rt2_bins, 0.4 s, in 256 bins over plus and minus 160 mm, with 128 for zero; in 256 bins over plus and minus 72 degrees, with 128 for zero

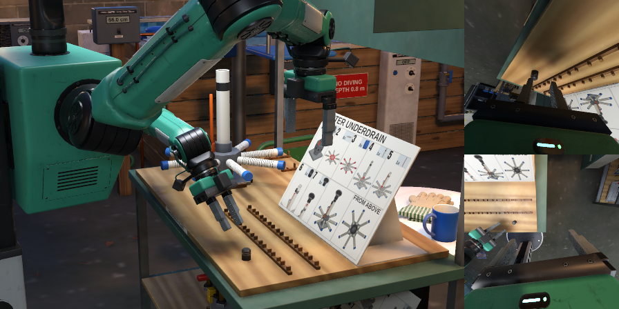R 459 -352 354, 0 0 -100, 0 -100 0, 110. L 423 -114 89, 19 -55 -82, 94 33 0, 36. Base. Camera -359 -1407 698, 50 82 -28, 85 -52 -1

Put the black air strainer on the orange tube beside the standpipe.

0 128 128 128 128 128 128 0 120 108 121 125 127 125 172 128 128 128
